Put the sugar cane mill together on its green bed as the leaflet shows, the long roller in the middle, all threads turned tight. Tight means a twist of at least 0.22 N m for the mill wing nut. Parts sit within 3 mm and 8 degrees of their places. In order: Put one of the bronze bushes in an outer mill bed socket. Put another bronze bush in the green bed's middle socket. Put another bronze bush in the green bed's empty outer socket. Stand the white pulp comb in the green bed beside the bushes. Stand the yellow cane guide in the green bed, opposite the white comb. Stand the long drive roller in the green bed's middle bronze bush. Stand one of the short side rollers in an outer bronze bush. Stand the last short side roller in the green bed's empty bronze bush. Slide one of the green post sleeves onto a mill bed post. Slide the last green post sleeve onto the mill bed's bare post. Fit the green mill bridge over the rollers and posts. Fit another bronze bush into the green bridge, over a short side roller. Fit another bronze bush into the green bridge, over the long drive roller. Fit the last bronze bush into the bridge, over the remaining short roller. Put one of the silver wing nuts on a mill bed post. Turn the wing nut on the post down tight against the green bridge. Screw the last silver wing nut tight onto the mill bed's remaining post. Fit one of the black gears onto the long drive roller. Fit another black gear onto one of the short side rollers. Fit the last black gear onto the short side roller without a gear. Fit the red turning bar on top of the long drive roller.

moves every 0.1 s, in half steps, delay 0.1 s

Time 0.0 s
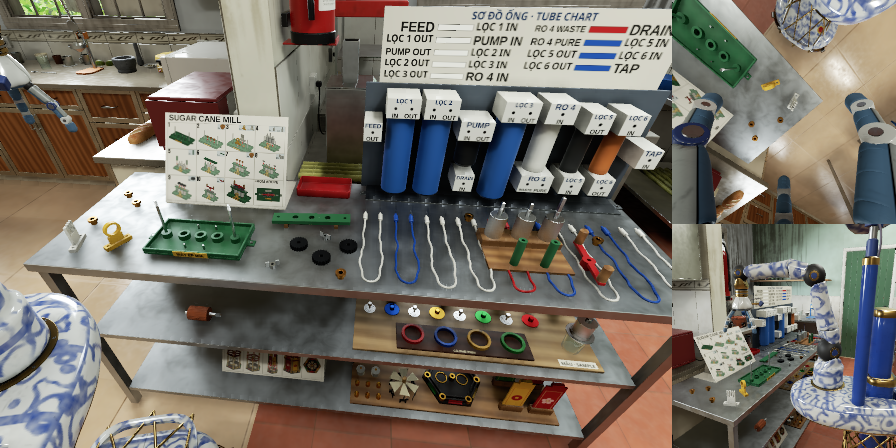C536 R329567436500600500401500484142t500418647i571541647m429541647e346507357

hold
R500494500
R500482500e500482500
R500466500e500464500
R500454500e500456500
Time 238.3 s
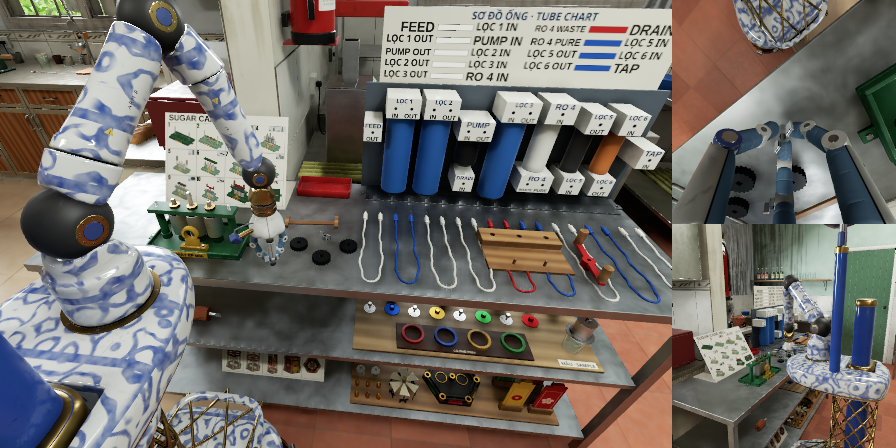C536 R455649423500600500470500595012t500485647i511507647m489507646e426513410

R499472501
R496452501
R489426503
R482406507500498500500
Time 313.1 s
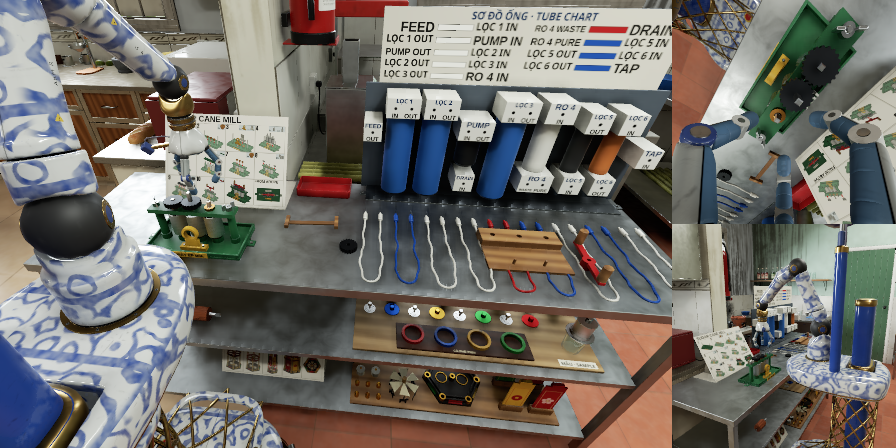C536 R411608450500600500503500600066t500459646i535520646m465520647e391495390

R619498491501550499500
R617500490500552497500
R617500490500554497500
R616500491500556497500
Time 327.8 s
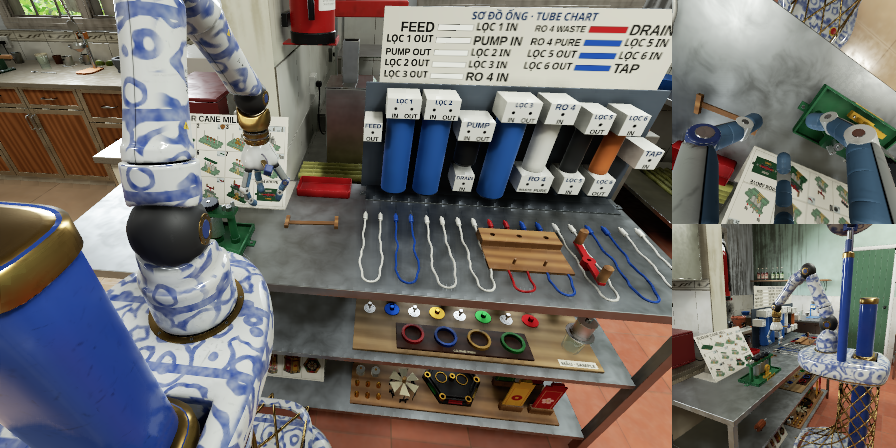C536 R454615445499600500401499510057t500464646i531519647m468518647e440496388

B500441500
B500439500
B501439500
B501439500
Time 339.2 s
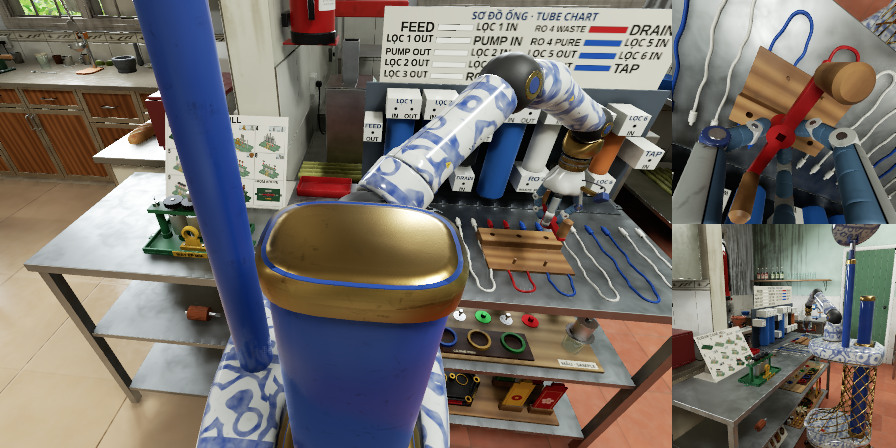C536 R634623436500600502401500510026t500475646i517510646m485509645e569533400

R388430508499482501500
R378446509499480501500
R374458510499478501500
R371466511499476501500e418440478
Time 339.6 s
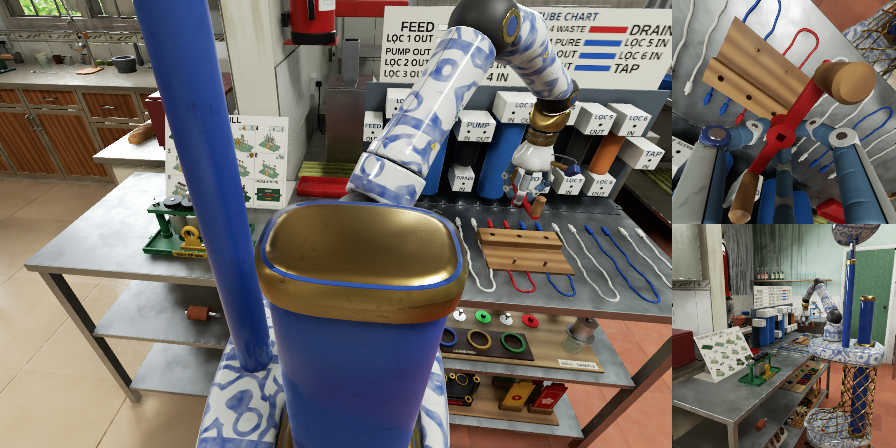C536 R609609438500600502400500496026t500475646i517510646m485509645e552513395

R370474509499474501500e422448476
R370480509499474501500
R370486509499474501500i485486490m512492494
R371490511499472501500
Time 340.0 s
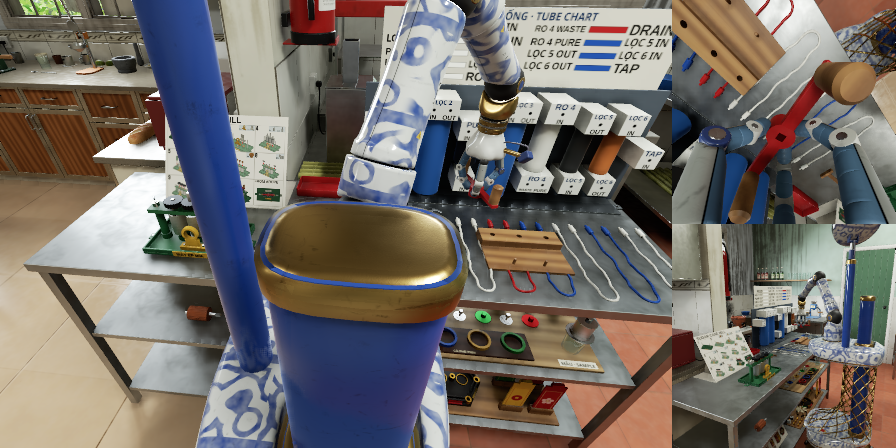C536 R581604439501600502403501477026t500475646i517510646m485509645e535500389

R370492512499472501500
R370494512499472501500
R370498509499472501500
R371498511499472501500
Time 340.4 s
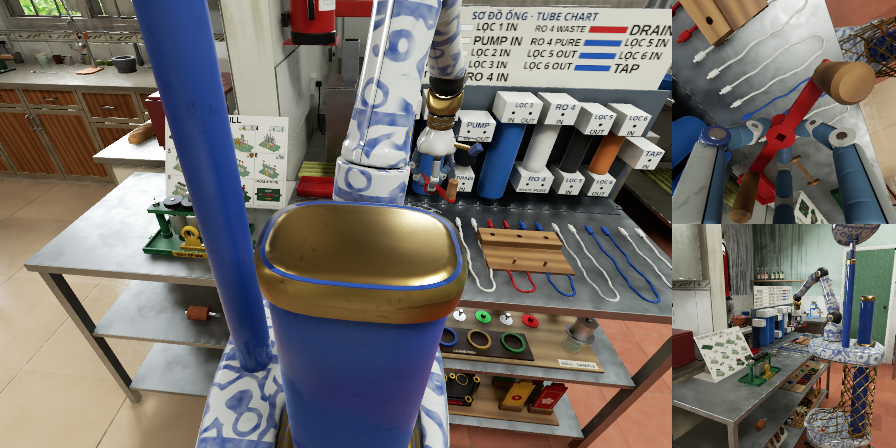C536 R553603441501600501410501457026t500475646i517509646m485509646e523495382

R371498511499470501500
R371498511500470503500
R371500511501470501500
R371498511500472500500
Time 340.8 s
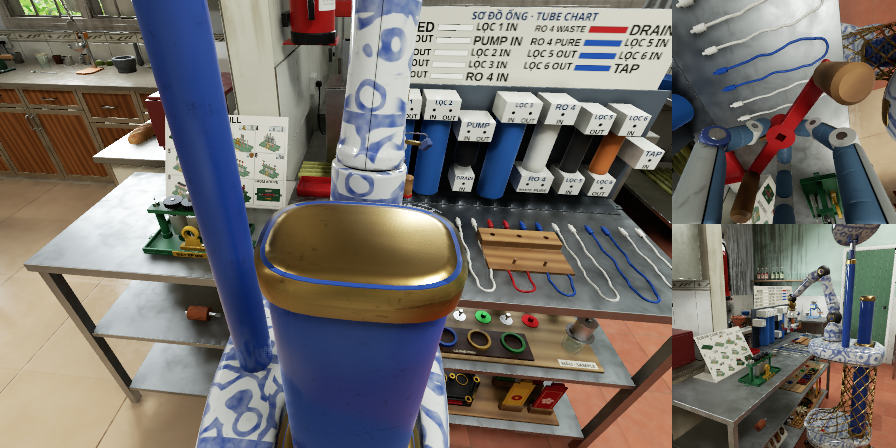C536 R525603443501600501422501438026t500475646i517509646m485509646e515492378

R371498511499472501500
R371498511500470503500
R371500511500472503500
R370500512500472500500
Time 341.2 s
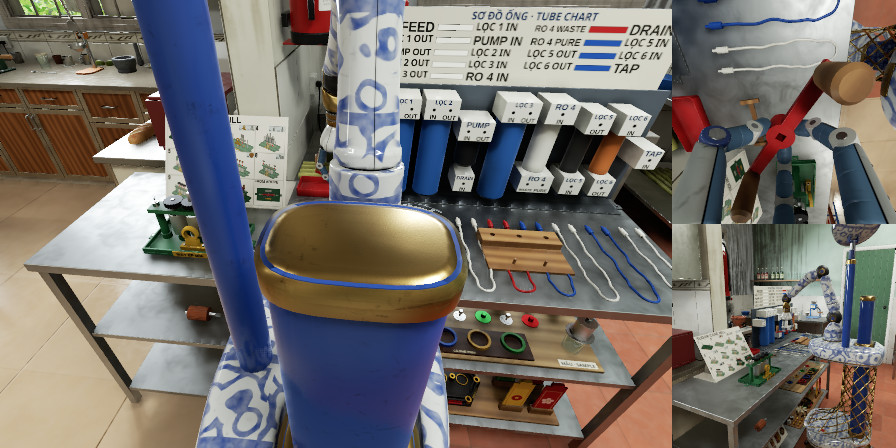C536 R497603445501600501437501422026t500475646i517509646m485509646e509492379

R371500511500472500500t499517492m511491494
R370498509500472503500
R371498511500474503500
R370498512501476501500e451524538
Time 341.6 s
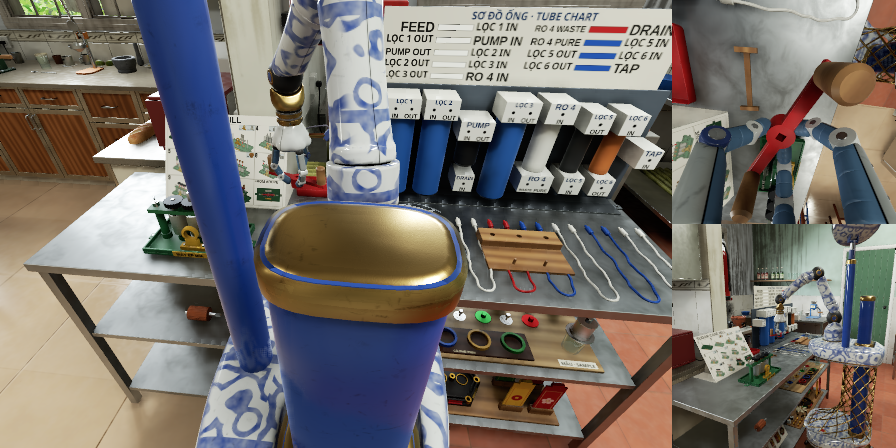C536 R469603447501600501455501411026t500475646i517510646m485509646e503495386

R369500511500476500500
R367500509500476500500
R370500512501478501500
R370498512500478503500
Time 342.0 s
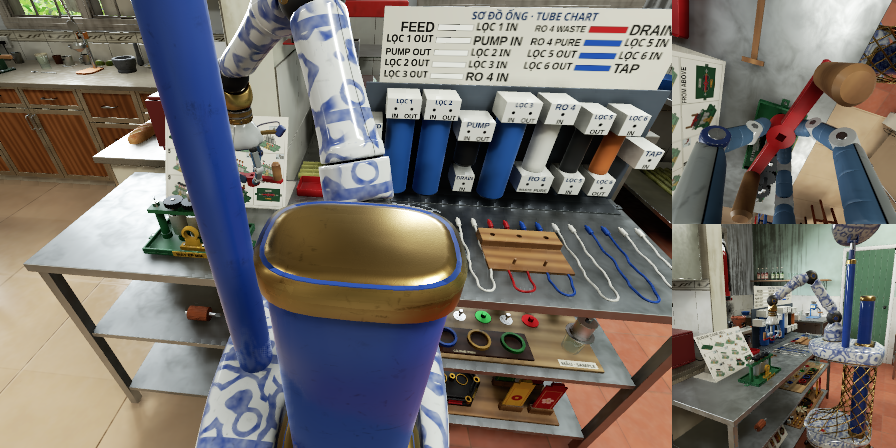C536 R440604449502600501472501404026t500475646i517510646m485509646e491502396

R369498511500480503500
R371500511501482501500
R383504510501486501500
R400508508501488501500
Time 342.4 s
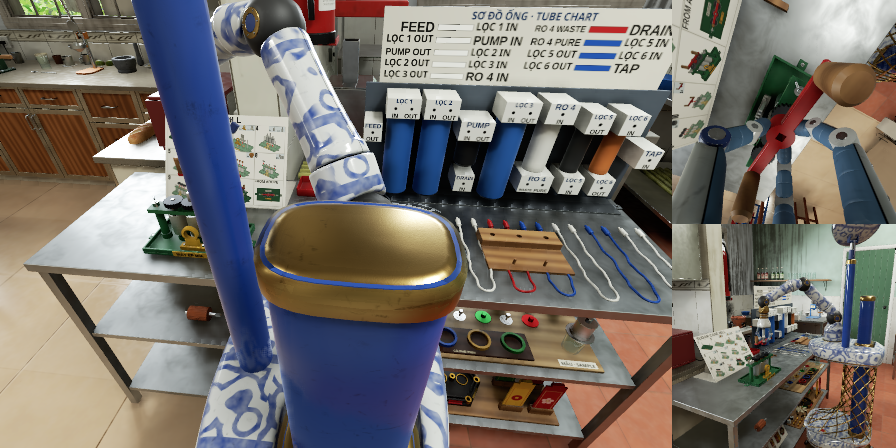C536 R412604451501600500486501401026t500475646i517510646m485509646e475514404

R429516506501492501500
R456522504501494501500
R482518504
R497510503
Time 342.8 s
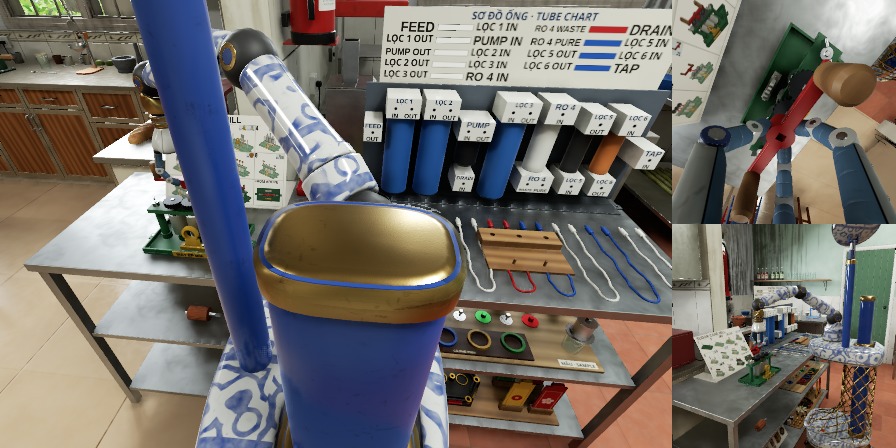C536 R398608452501600500492500400026t500475646i517510646m485509646e463527408

hold
R501498501501500501500
R500498500
hold
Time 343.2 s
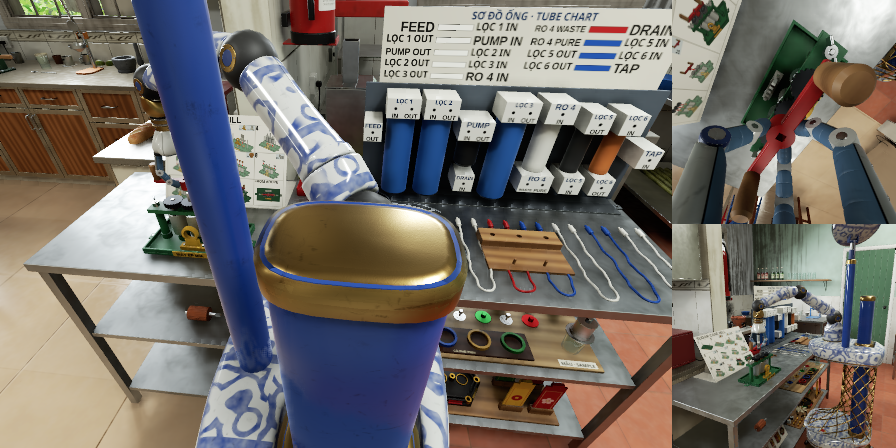C536 R398609452501600501492501400026t500475646i517510646m485509646e463527408

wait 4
R503498494
R506500489499500501500
R507502487
R507504487500502503500
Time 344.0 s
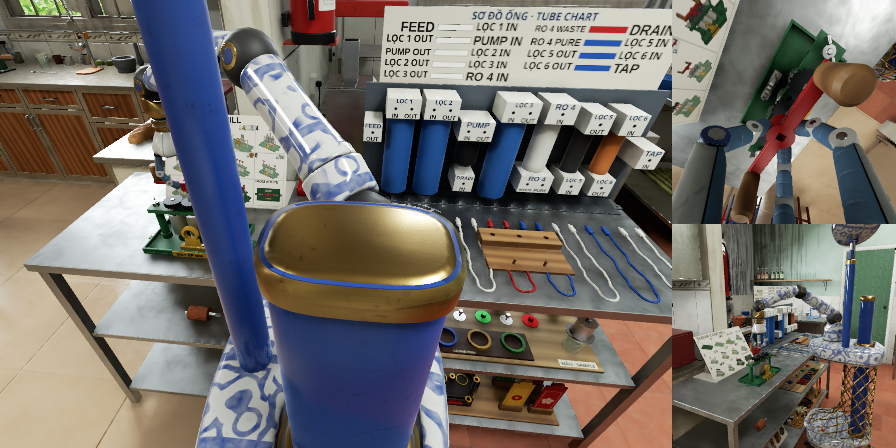C536 R398609451500600501492501400026t500475646i517510646m485509646e464526408

R503504492
R501506496
R501510499
R500512500
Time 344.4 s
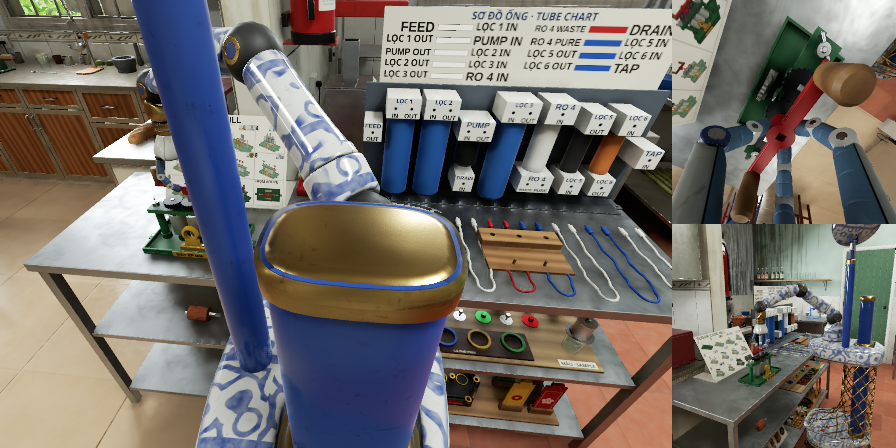C536 R399611449499600501491501400026t500475646i517510646m485509646e465524407

R500520500499500501500
R501526501497500503500
R503522500
R501512499
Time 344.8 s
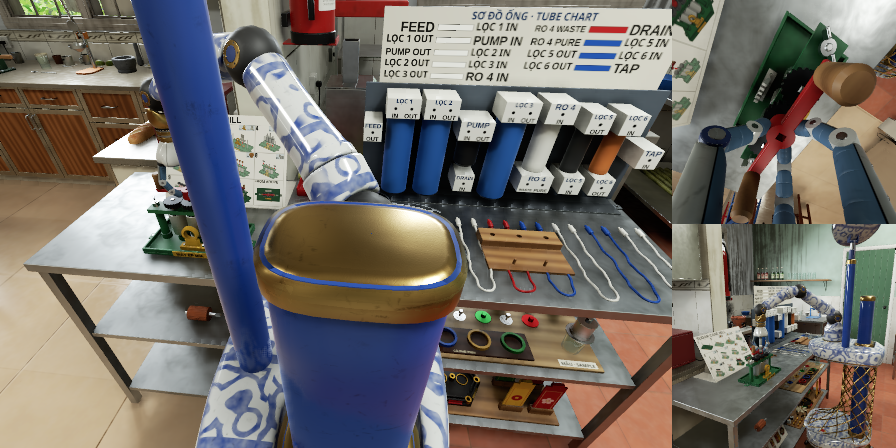C536 R399615449498600499491499400026t500475646i517510646m485509646e465526408

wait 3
R501498501t500509496i492493495m506495497
Rt500501500i499500500m501500500
Rt500499500i501500500m499500500
Rt500499500i501500500m499501500
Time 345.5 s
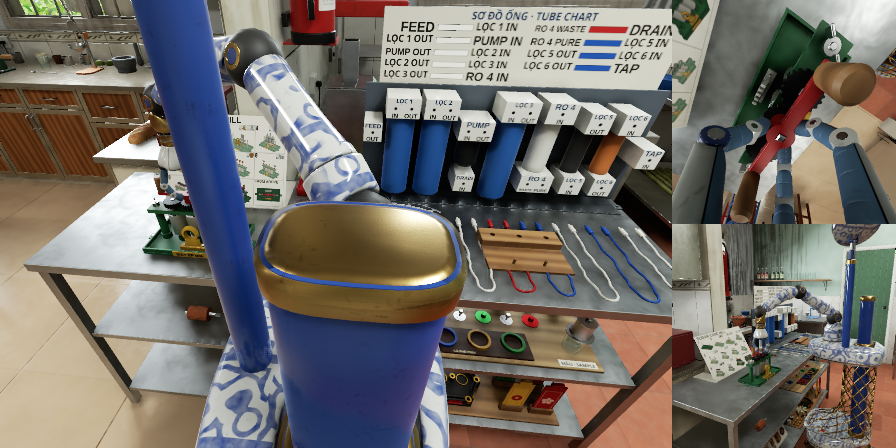C536 R399617449498600499491499400028t500474646i518511646m484510646e465527409

Rt500498499i502500499m498501499
Rt500498500i502501500m498501500
Rt500492500i510505500m488506500
Rt500493500i512506500m489505500
Rt500496500i508504500
Rt500501500m496502500
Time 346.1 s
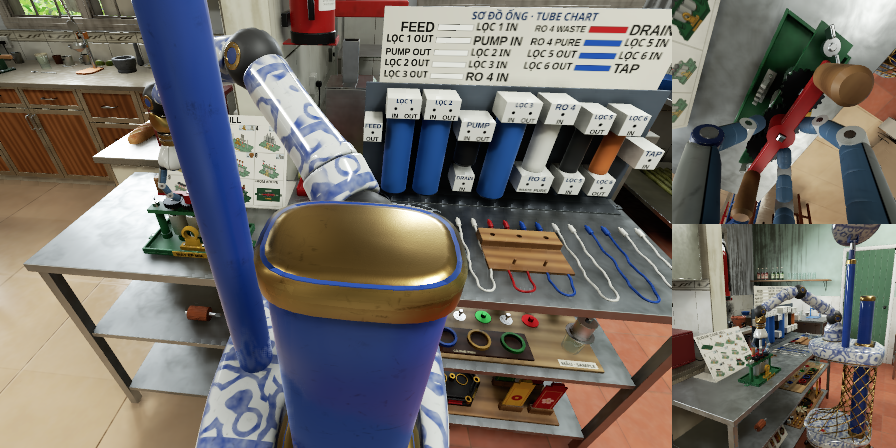C536 R399617449498600499491499400046t500466646i526515646m475515646e465527409

R500498500
R500494500
R500484500
R501466499
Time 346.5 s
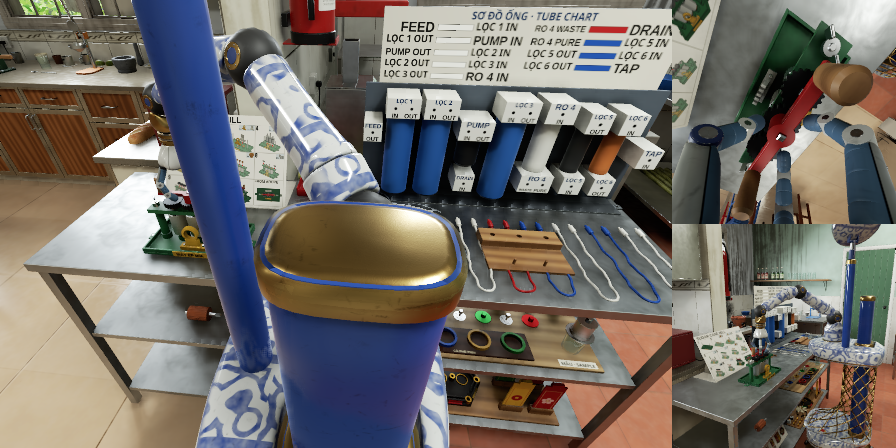C536 R399617449498600499491499400050t500467646i529517646m471516646e465526409

R501444499
R500424500
R499410493
R497404477
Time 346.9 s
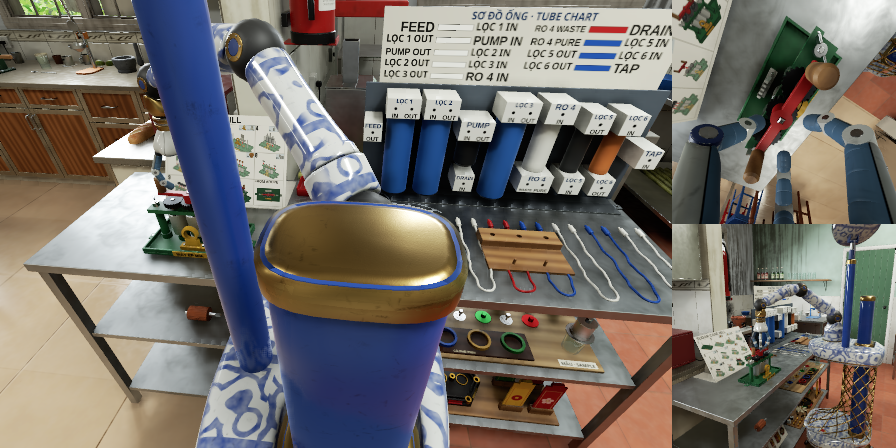C536 R399605449498600500491499400050t500467646i529517646m471516646e467523407

R496414470
R497436469e503474472
R498462476
R497480486
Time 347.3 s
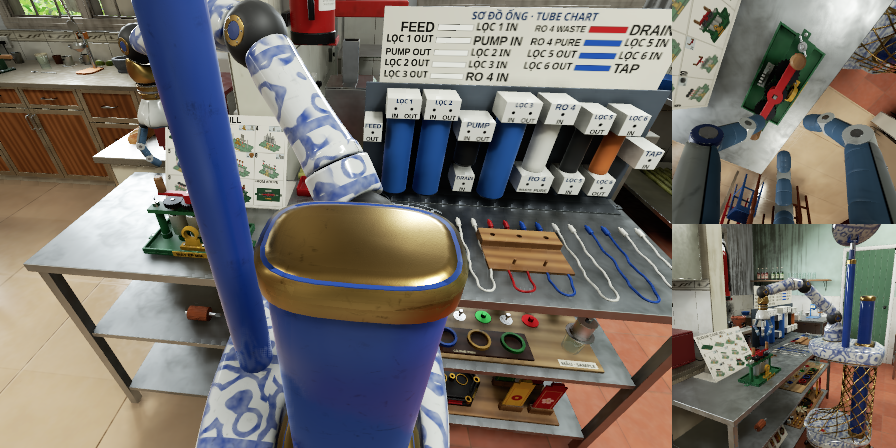C536 R399587444498600500491500400050t500467646i529517646m471516646e468516401

R499492496
R500498497
hold
hold
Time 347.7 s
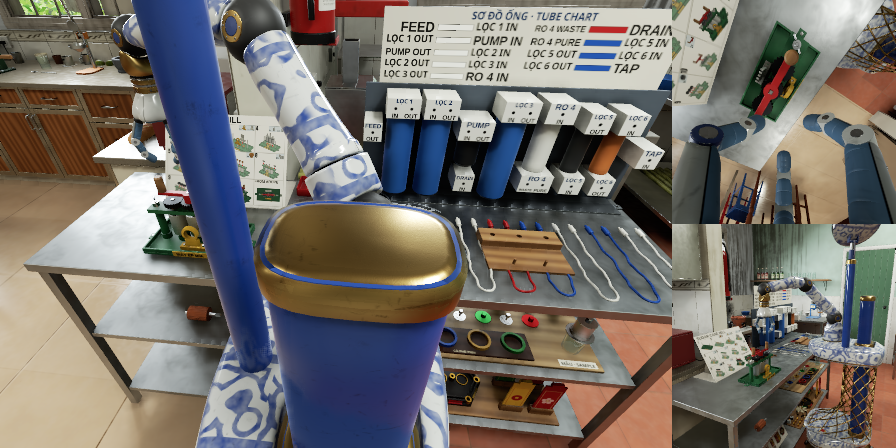C536 R398585442498600499491499400050t500467646i529517646m471516646e468515400

hold
hold
hold
hold
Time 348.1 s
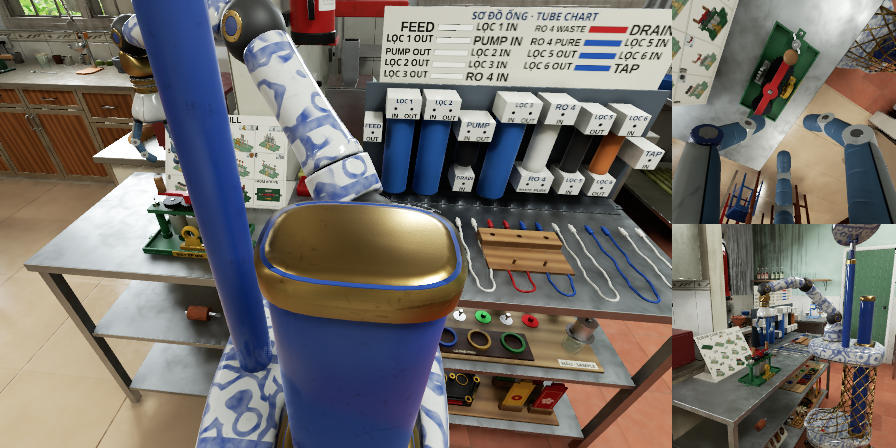C536 R398585442498600499491499400050t500467646i529517646m471516646e468515400

hold
hold
hold
hold
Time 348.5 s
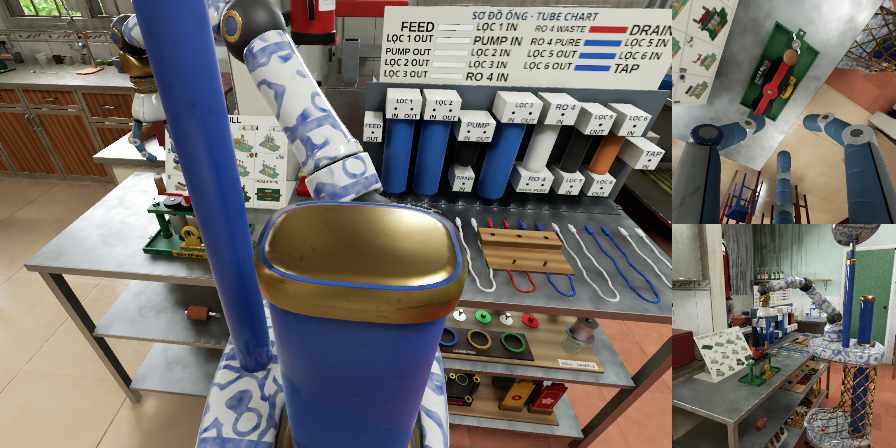C536 R398585442498600499491499400050t500467646i529517646m471516646e468515400

done
